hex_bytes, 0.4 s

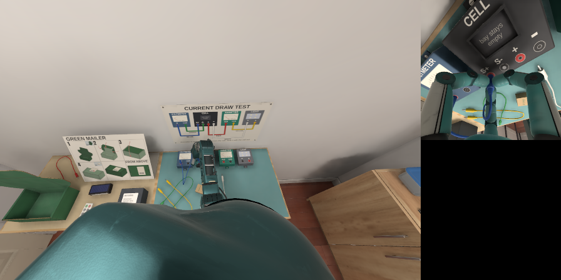R -74 798 405, -9 99 -11, 41 -6 -91, 7, tips 0 -12 135, 10 6 136, -10 6 134. Base. Head 31 54. Camera 848, 0 81 58, 100 0 0

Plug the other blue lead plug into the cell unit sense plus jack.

8107FC83C800800800F7A8008077F27EE7EE7EB80C7FA7EB800800800800800
